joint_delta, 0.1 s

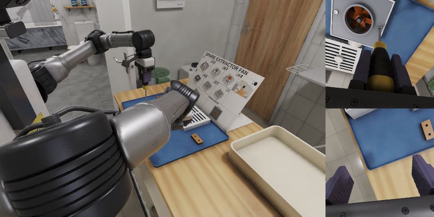R joints 117 15 -119 90 -40 48 133, 531 46 203, -7 50 -86, 99 14 0, 94. L joints 108 67 -93 113 103 -100 -104, 448 351 232, -1 -2 -100, -49 87 -1, 29. Torso joints 381. Base. Camera 456 -429 598, 8 82 -57, 100 -10 1

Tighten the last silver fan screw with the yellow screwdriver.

R501501500501500500500500 L486501511504493496353472 B500500500
